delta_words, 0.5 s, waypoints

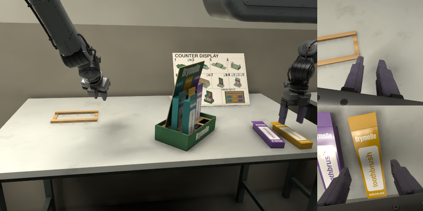R 557 407 981, 0 100 -1, 98 1 21, 74. L -226 334 1009, 1 72 69, 98 14 -16, 26. Base. Camera 481, 1 34 94, 100 -3 0

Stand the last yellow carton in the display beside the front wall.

R down 45 away 3 cw 1 L right 0 B500500500
